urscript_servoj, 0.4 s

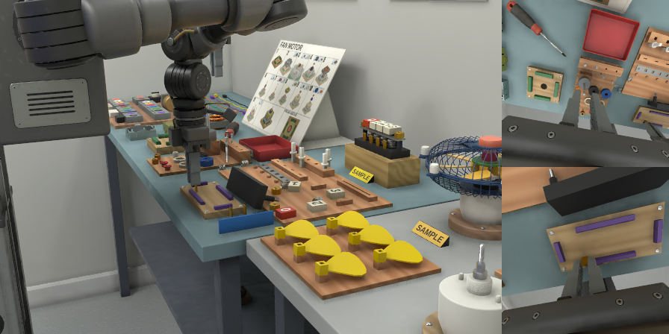R joints 96 -12 -108 120 -70 -4 35, 308 27 895, 0 0 -100, 8 -100 0, 11. L joints 132 48 -125 120 -74 22 -19, 450 350 1074, 0 0 -100, 8 -100 0, 17. Torso joints 748. Base. Camera 69 -1175 1274, 28 92 -28, 95 -30 -3
servoj([1.6749, -0.2087, -1.8877, 2.0870, -1.2250, -0.0734, 0.6177]) # right
rq_move(230) # right
servoj([2.2960, 0.8311, -2.1887, 2.0887, -1.2972, 0.3801, -0.3343]) # left
rq_move(216) # left
set_torso([0.748])
set_base([0.000, 0.000, 0.0000])

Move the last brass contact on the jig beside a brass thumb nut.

servoj([1.7131, -0.1902, -1.8524, 2.1160, -1.2343, -0.0360, 0.6317]) # right
rq_move(255) # right
servoj([2.2961, 0.8307, -2.1883, 2.0897, -1.2971, 0.3800, -0.3329]) # left
set_base([0.000, 0.000, -0.0003])
